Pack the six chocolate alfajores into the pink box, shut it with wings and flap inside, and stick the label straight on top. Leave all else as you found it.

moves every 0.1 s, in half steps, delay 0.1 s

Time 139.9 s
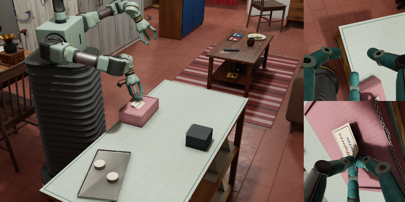C530 R478747685529589465496538593000t500493646i504505646m494501646e452674639 L496688779546588505587455481050t500533646i529484647m471483647e440648838

hold
hold
hold
hold
hold
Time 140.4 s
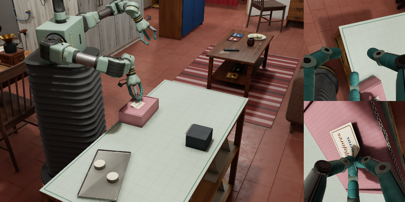C530 R478747685526590466495536593000t500493646i504505646m494501646e452674638 L496688779546588505587455481050t500533646i529484647m471483647e440648838

hold
R497498497
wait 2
R496498498500492500500
R493498498500484500500
R492498499500480500500
R490496498500480500500
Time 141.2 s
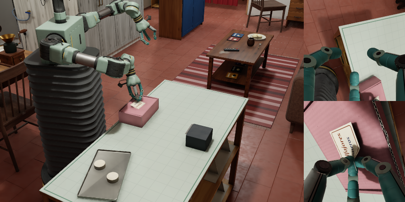C530 R478747684527590467492537593000t500493646i504505646m494501646e452675637 L496688779546588505587455481050t500533646i529484647m471483647e440648838

R493496498
hold
hold
hold
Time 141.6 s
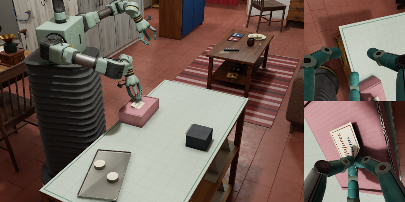C530 R477747684530590469484537592000t500493646i504505646m494501646e451675635 L496688779546588505587455481050t500533646i529484647m471483647e440648838

R497502500503498503500
R499508498504498507500
R499510498503498510500
R497510497503500510500
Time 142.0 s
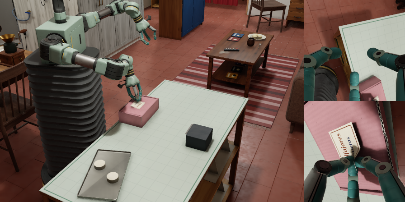C530 R477748684527592470482535592000t500493646i504505646m494501646e451677635 L496688779546588505587455481050t500533646i529484647m471483647e440648838

R496506498502500509500
hold
R497500500
hold
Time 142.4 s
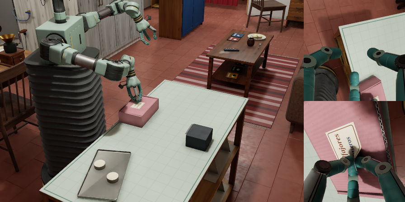C530 R477749684524593471481534592000t500493646i504505646m494501646e450677634 L496688779546588505587455481050t500533646i529484647m471483647e440648838

Rt500515491i481487485m521491485
Rt500517490i479485483m523490483
Rt500511494i486490490m516493490
R499498498505502503500t500504498i495496497m506498497
R500496497515506509500t500499500i501500500m499500500
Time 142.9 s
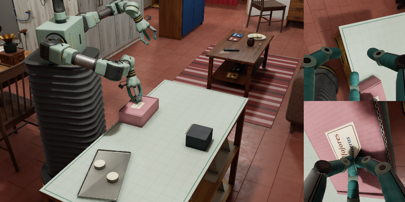C530 R477749685524593471481534592000t500492646i504505646m493501646e450677634 L496688779546588505587455481050t500533646i529484647m471483647e440648838

R502496493524510517500t500498500i502501500m498501500
R504494492532514523500t500497500i503502500m497502500
R506494492537516527500t500497500i504502500m497503500
R506494492537518529500t500497500i507502500m496505500
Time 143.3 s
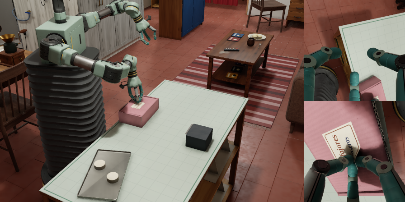C530 R477749684516597480483523596003t500489646i506507647m491501647e449679630 L496688779546588505587455481050t500533646i529484647m471483647e440648838

R506496492537516532500t500497500i508501500
R505500493532514533500i507500500m498503500
R503504495526508528500m499502500
R502506496518504522500i503499500m498502501
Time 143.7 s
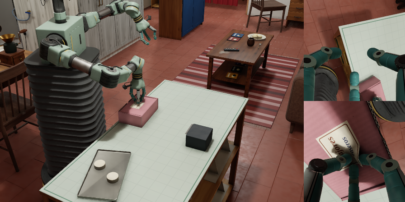C530 R478750684496600500490500600013t500486646i514509647m489505646e445682623 L496688779546588505587455481050t500533646i529484647m471483647e440648839

R499506498510502515500i502498499m498503501
Rt500499501m497503502
hold
Rt500498501m496503502
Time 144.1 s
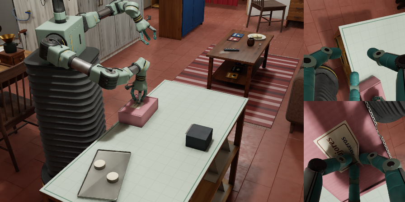C530 R479749684488599505492494599013t500486646i515509646m489506645e445682623 L496688779547588505587455481050t500533646i529484647m471483647e440648839

Ri500497500m496504502
hold
Ri501500500m498502502
Rt500496501i503503500m496502501
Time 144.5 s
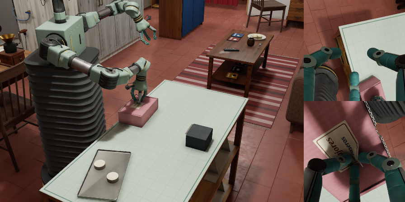C530 R479749684488599506492493599015t500486646i515507646m488508646e445682624 L496688779546588505587455481050t500533646i529484647m471483647e440648838

R493508501t500489501i507506501m491505501
Rt500485501i509507501m487507501
R492506499t500484501i508506500m487507500
R492506496t500485502m488507501
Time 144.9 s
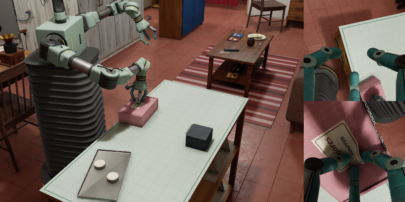C530 R478750684487599506492493599025t500481645i521511647m484509645e445683624 L496688779546588505587455481050t500533646i529484647m471483647e440648839

R492506496t500487502m489506501
Rt500488503m491505502
R493508498t500489503m492505502
Rt500490503
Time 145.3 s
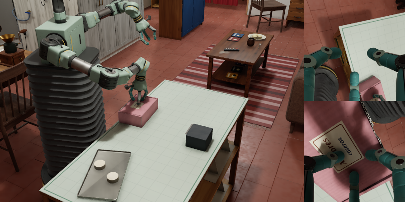C530 R478749685488599506492493599043t500472645i526515646m474515645e445683623 L496688779547588505587455481050t500533646i529484647m471483647e440648838

R493510498t500490503
R492510496
Rt500490503m495503502
R492510496m496503502
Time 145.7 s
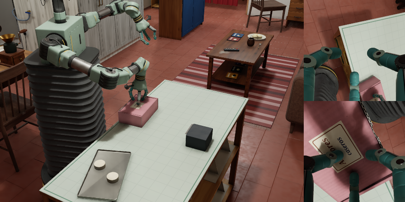C530 R477749685488599506492493599045t500470645i526515646m472516646e445682624 L496688779547588505587455481050t500533646i529484647m471483647e440648838

Rt500491503
Rt500491503m497503502
Rt500491503m498503502
hold
Rt500492503m499503502
R491510495t500492503
R482500491497500497500
R470492486495498491500m500503502
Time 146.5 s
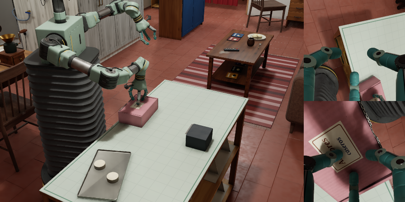C530 R477749685488599506492493599046t500469647i526515646m472515647e445682623 L496688779547588505587455481050t500533646i529484647m471483647e440648838

R453492477490498482500m501502501e482498463
R442496473487498475500t500497501m502500500e479502458
R451506478489498478500t500504499m502498498
R469518487t500507498m502497498
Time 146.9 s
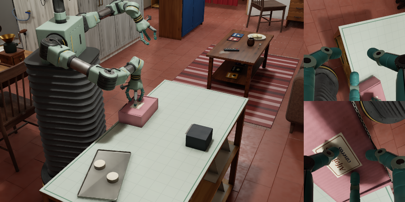C530 R471749682498600501490499600051t500462649i526515646m472518648e442682617 L497688779546588505587455481050t500533646i529484647m471483647e440648838

R487518493t500507498
R495510497
R494498499
R499488498t500504499
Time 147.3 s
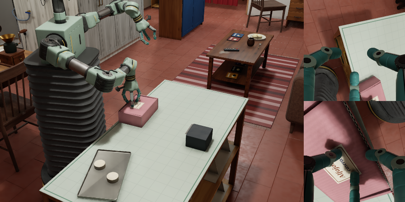C530 R469750680503600498490502599046t500468647i526515646m474516647e441683617 L496688779547588505587455481050t500533646i529484647m471483647e440648839

R514484491
R530486483t500501499
R529502484t500499500
R517516489
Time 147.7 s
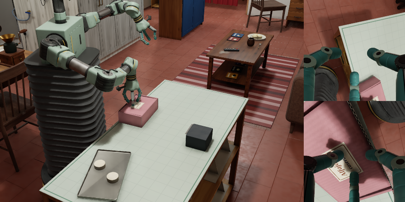C530 R472749679502600499490502599043t500471646i526515646m474515647e442682616 L496688779546588505587455481050t500533646i529484647m471483647e440648838

R506518495
hold
R497498497
R502486496
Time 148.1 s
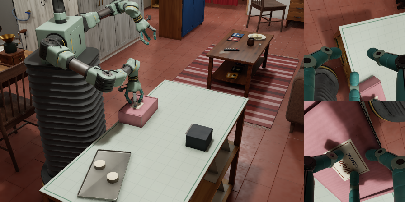C530 R473750679502600499490501599043t500470646i526515646m475515646e441683616 L496688779547588505587455481050t500533646i529484647m471483647e440648838

R517484489
R533488483
R529502484
R518516490
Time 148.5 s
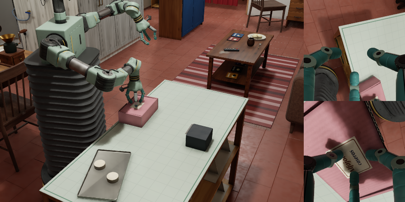C530 R476749677502600499490501599044t500470646i526515646m474515647e442681616 L497689779546588505587455481050t500533646i529484647m471483647e440648838

R505518496
R500510497
R497498497
R503488495
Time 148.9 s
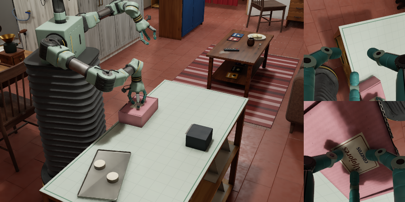C530 R478750677502600499490501599043t500470646i526515646m475515646e442682617 L496688779547588505587455481050t500533646i529484647m471483647e440648839

R535486482
R564488468m498500501
R561500471m499500500
R538514480
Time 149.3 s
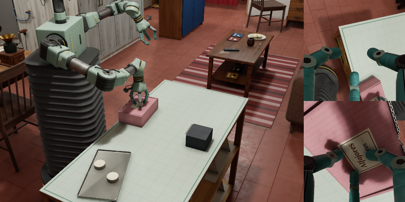C530 R484749674502600499490502599044t500470646i526515646m474515647e442681618 L497688779546588505587455481050t500533646i529484647m471483647e440648838

R514516491
hold
Rm499500501
hold
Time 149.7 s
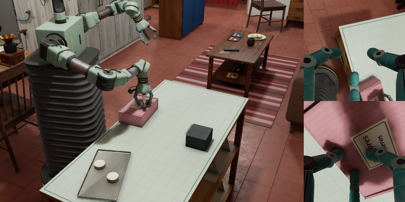C530 R487750673502600499490501599044t500470646i526515646m475515646e443682618 L496688779547588505587455481050t500533646i529484647m471483647e440648839

Ri499500501
Rm498500501
hold
Rt500500501
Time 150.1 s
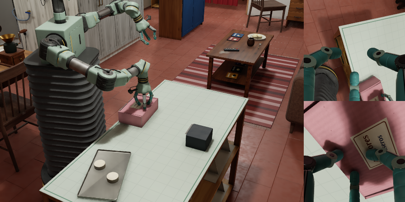C530 R487750673502600499490501599044t500470646i527515646m475515646e443682618 L496688779547588505587455481050t500533646i529484647m471483647e440648838

R498508494t500495501i503503501m492503501
R498490494t500484501i512508501m483508501
R498466494500500497500t500476500i519512500m476512500
R492438491500500490500t500477499i520512500m477513500
R485412481499500480500t500493499i508505499m491506499
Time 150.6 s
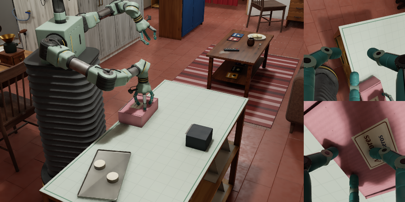C530 R488749672502600499490501599070t500456647i536521647m462521647e443681618 L497689779546588505587455481050t500533646i529484647m471483647e440648838

R472408459499498470500t500502500i500499500m502500500e466458430
R458412433497498461500t500506500m507497500
R452420410496498457500i497498500
R451422398495500455500t500502500
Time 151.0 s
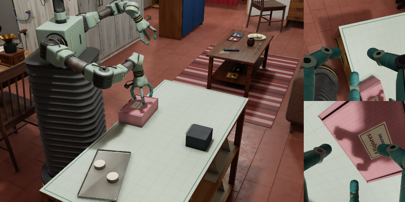C530 R484734665518598498490504599083t500451646i543525647m456525647e435673604 L496688779547588505587455481050t500533646i529484647m471483647e440648839

R453420394493500459500
R458418395488500466500
R462418397482502478500
R470420403477506491500
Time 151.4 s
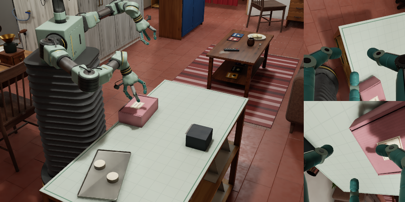C530 R479723651537593495491510599081t500452646i542524647m458524647e425669592 L496688779546588505587455481050t500533646i529484647m471483647e440648839

R477432418477506501500
R485446437481506505500
R490466462
R494480479
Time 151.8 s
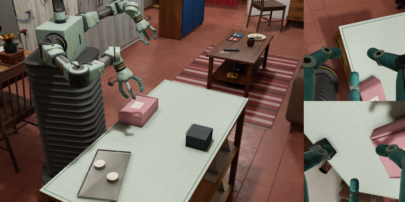C530 R475713637540590483494521598081t500452646i542524647m458524647e418660585 L496688779547588505587455481050t500533646i529484647m471483647e440648839

hold
hold
hold
hold
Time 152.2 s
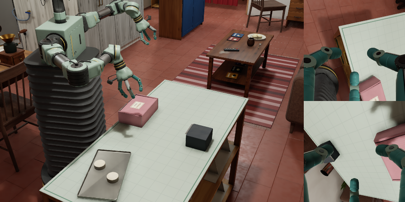C530 R474710635539590481494523597081t500452646i542524647m458524647e417658585 L496688779546588506587455481050t500533646i529484647m471483647e440648839

hold
hold
hold
hold
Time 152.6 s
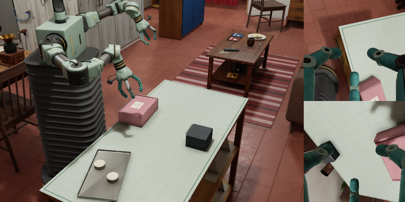C530 R474710635539590481494523597081t500452646i542524647m458524647e417658585 L496688779546588506587455481050t500533646i529484647m471483647e440648839

hold
hold
hold
hold
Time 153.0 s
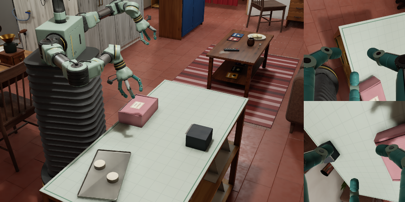C530 R474710635539590481494523597081t500452646i542524647m458524647e417658585 L496688779546588506587455481050t500533646i529484647m471483647e440648839

done
